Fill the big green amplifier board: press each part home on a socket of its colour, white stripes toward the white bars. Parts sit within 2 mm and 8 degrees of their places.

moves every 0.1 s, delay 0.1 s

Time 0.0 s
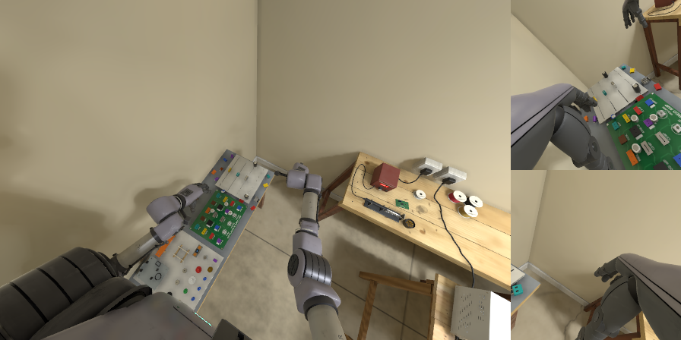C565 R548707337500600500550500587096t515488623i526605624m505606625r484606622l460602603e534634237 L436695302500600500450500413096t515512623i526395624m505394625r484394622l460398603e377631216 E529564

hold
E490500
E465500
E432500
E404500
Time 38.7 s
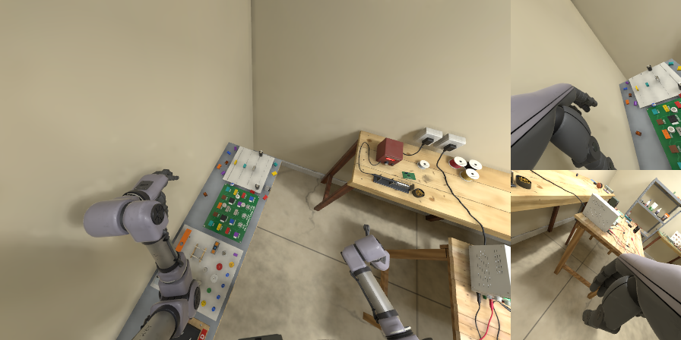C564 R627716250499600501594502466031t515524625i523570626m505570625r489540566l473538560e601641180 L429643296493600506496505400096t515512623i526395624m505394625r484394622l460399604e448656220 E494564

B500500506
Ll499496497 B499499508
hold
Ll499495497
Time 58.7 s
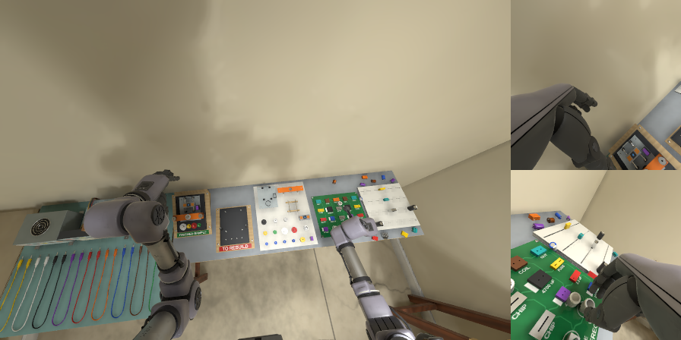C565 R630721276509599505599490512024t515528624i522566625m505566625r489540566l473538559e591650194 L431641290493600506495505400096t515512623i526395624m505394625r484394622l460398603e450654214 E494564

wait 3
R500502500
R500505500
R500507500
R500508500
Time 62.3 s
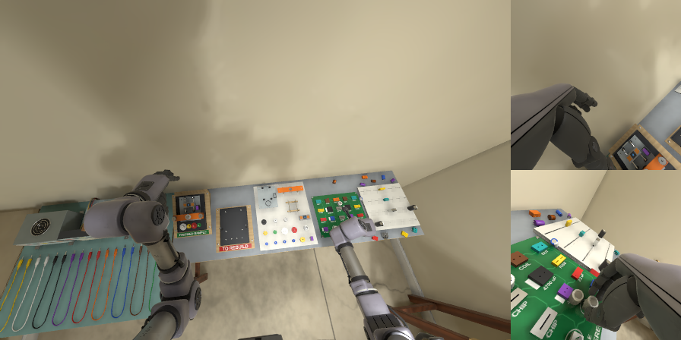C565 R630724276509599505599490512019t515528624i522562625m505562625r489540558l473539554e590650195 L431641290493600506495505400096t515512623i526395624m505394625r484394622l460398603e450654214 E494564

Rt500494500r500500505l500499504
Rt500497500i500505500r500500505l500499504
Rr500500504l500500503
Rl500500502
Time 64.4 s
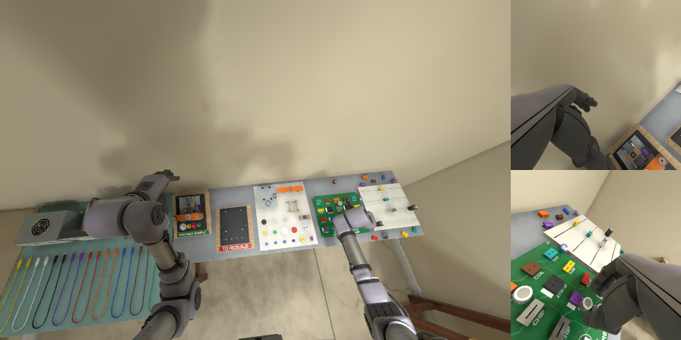C565 R629722283499600500599501511031t515524624i523570625m505570625r489540566l473538559e592650202 L431641290493600506495505400096t515512623i526395624m505394625r484394622l460398603e450654214 E494564

R500514499
R500511500
R500506501
R500502500
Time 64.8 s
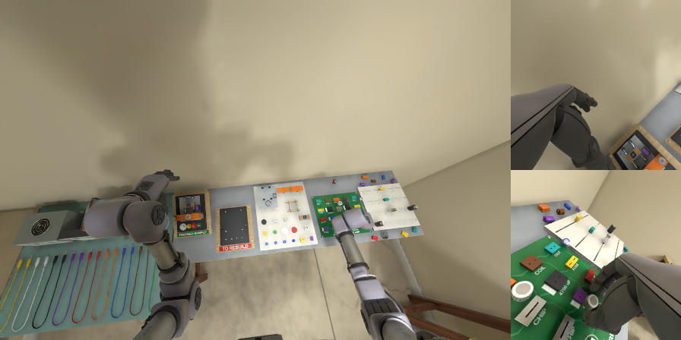C565 R629726283499600500599501511031t515524624i523570625m505570625r489540566l473538559e591651204 L431641290493600506495505400096t515512623i526395624m505394625r484394622l460398603e450654214 E494564

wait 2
Rt500502500i500499500m500499500
Rt500505500i500496500m500495500
hold
Rt500504500i500496500m500495500
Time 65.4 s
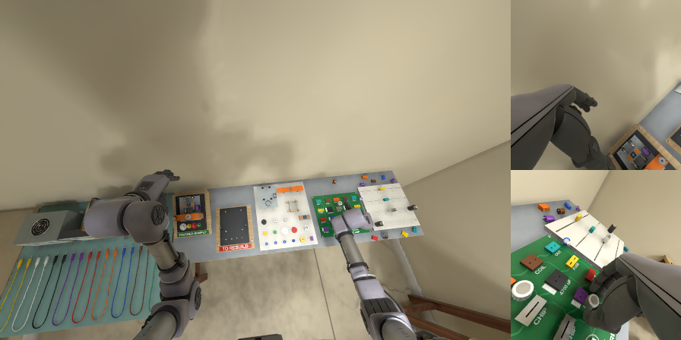C565 R629726283499600500599501511026t515527624i522567625m505567625r489540566l473538559e590651204 L431641290493600506495505400096t515512623i526395624m505394625r484394622l460398603e450654214 E494564

Rt500504500i500496500m500495500
Rt500504500i500496500m500495500
Rt500504500i500495500m500495500
Rt500499500i500495500m500498500
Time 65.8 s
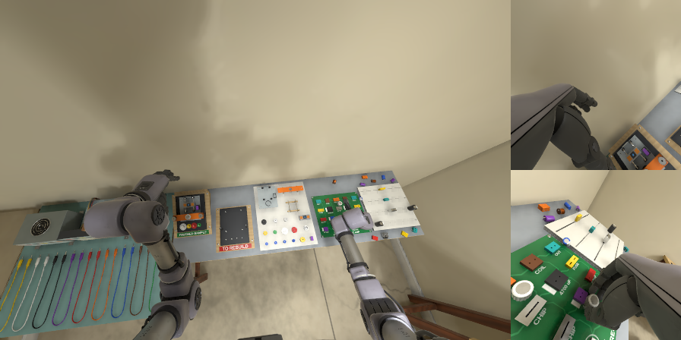C565 R629726283499600500599501511017t515530624i522563625m505562625r489540566l473538559e590651204 L431641290493600506495505400096t515512623i526395624m505394625r484394622l460398603e450654214 E494564

Rt501506498i500498499m500498499
Rt502513496i500496498m500496498r500500497l500500498
R500499500t502519494i500494498m500494497
R500494500t502516495i499493498m500493497r500500497l500500497
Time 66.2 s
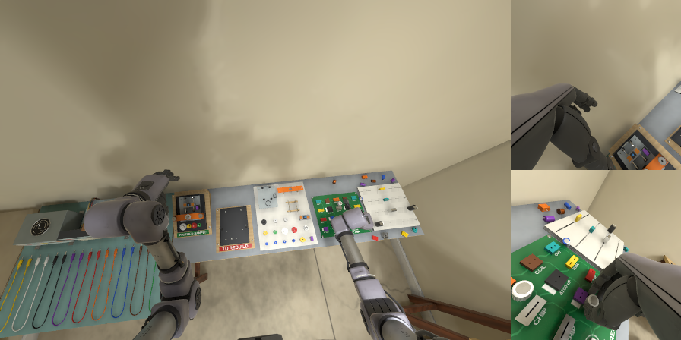C565 R629726283499600500599501511015t515532624i522562625m505560625r489540565l473538559e590651204 L430641290493600506495505400096t515512623i526395624m505394625r484394622l460398603e450654214 E494564

R500488500i499491497m500492496r500500497
R499484499l500500498
R496483498m500492497r500500497l500500498
R491487494
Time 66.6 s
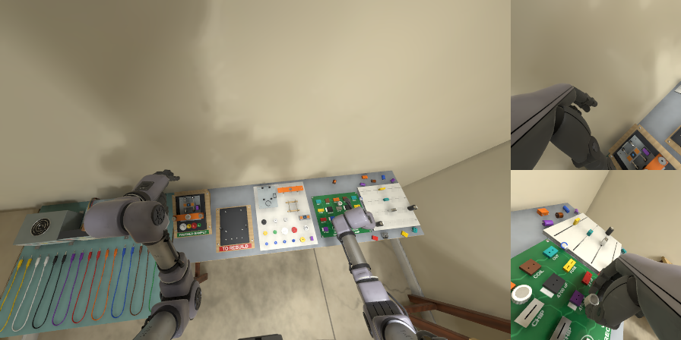C565 R629722283499600500599501511013t515533624i522562625m505560625r489540561l473538556e592650202 L431641290493600506495505400096t515512623i526395624m505394625r484394622l460398603e450654214 E494564

R485491490t501515495m500493497r500501497l500501498
R481496486500500499500
R480500486r500501498l500501498
R483503489
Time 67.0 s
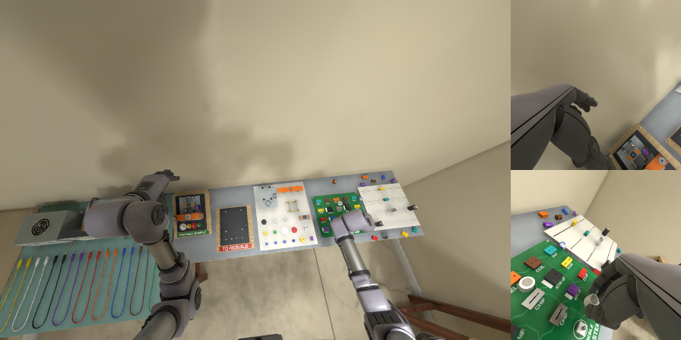C565 R622717278500600500599500511013t515533624i522562625m505560625r488541558l473539553e588651194 L430641290493600506495505400096t515512623i526395624m505394625r484394622l460398603e450654214 E494564

R488505492
R494508496r500501499l500501499
R498510498
R500507500
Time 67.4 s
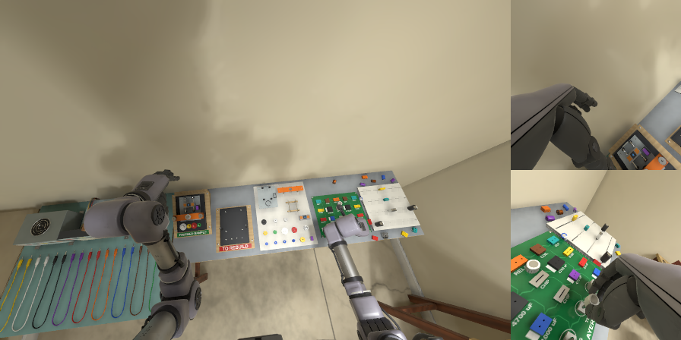C565 R618720275500600500599500511013t515533624i522562625m505560625r488542556l472540551e585652193 L430641290493600506495505400096t515512623i526395624m505394625r484394622l460398603e450654214 E494564

hold
hold
R499501500498500497500t502518494i499490497m500491496r500501500
R498503501497500494500t503527489i499485494m500487493
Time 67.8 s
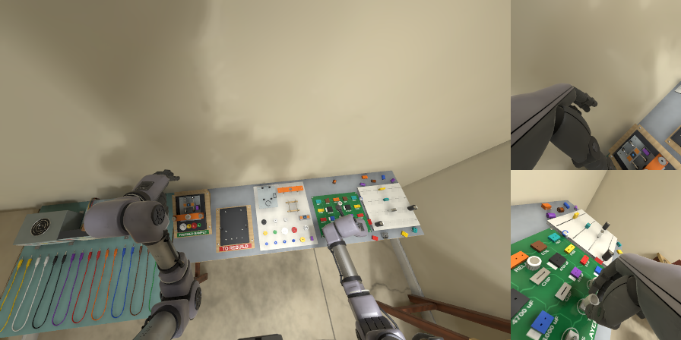C565 R618721275500600500599500511013t515533624i522562625m505560625r488542556l472540551e585652193 L431641290493600506495505400096t515512623i526395624m505394625r484394622l460398603e450654214 E494564

R498504501498500495500t503528488m500486493
R500504500t503528488i499484494
R500504500
R500505500
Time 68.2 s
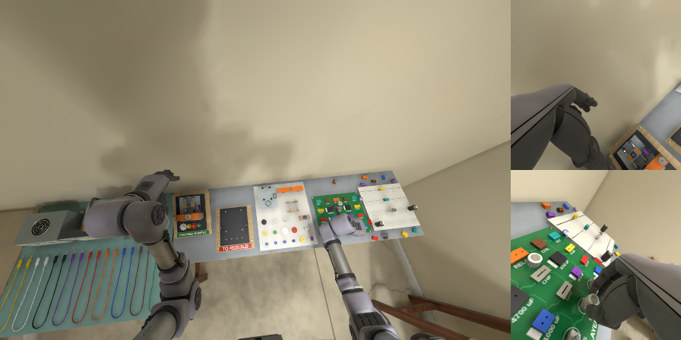C565 R617723275506600497599494511012t514533624i522561625m505559624r488543556l472540551e581653195 L431641290493600506495505400096t515512623i526395624m505394625r484394622l460398603e450654214 E494564

R500505500
R500504500
hold
R500502500
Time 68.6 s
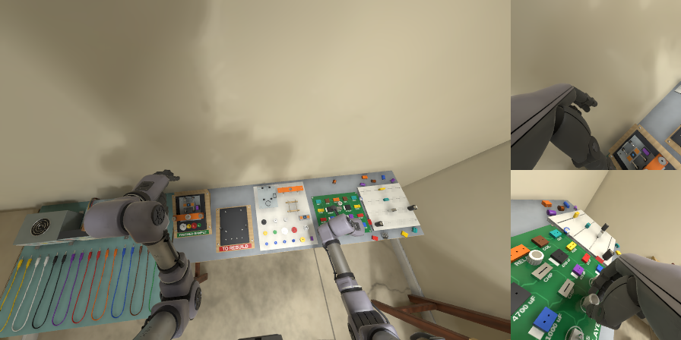C565 R617725275507600497599494511012t514534624i522561625m505559624r488543556l472540551e581653196 L431641290493600506495505400096t515512623i526395624m505394625r484394622l460398603e450654214 E494564

hold
hold
Rt504521492i499488496m500490495
Rt501507498i500496499m500496499
Rt500499500i500501500m500501500
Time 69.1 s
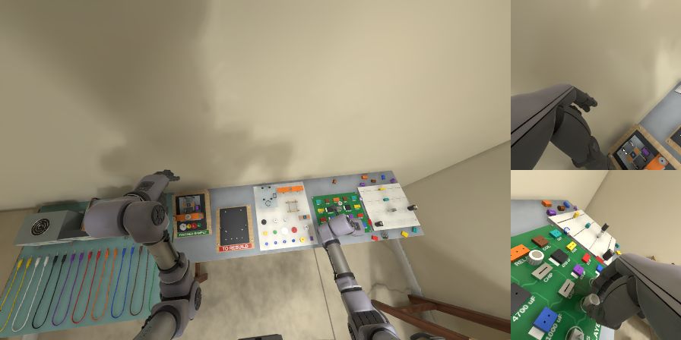C565 R617725275507600497599494511013t514533624i522562625m505560625r488543556l472540551e581653196 L431641290493600506495505400096t515512623i526395624m505394625r484394622l460398603e450654214 E494564

hold
Ri500501500
Rt500499500i500501500m500501500
Rt500498500i500503500m500503500
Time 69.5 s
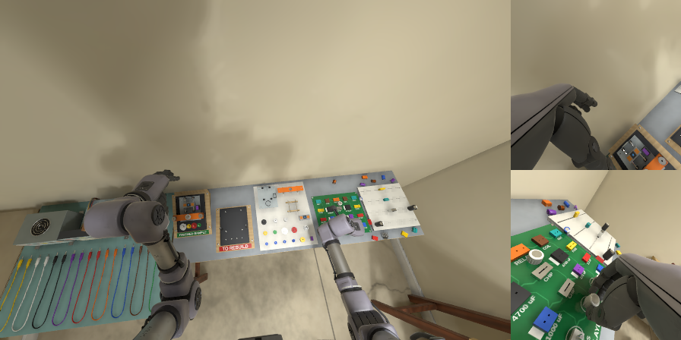C565 R617725275506600497599494511017t513531624i522564625m505562625r488543556l472540551e581653196 L431641290493600506495505400096t515512623i526395624m505394625r484394622l460398603e450654214 E494564

Rt500496500i500504500m500504500
Ri500502500
Rt501498500m500502500r500498504l500499504
R500499500r500497507l501498505
